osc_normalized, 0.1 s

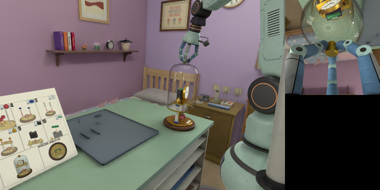R 429 -175 1230, 26 -4 -96, 60 79 13, 20, tips 0 -18 146, 14 8 146, -17 9 147. Base. Camera -68 681 1298, 66 -70 -27, -72 -69 3

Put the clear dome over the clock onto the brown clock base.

[0.004, -0.003, -0.070, 0.000, 0.000, 0.000, 0.92, 0.000, 0.000, 0.000, 0.000, 0.000, 0.000, 0.000, 0.000, 0.000, 0.000, 0.000, 0.000]
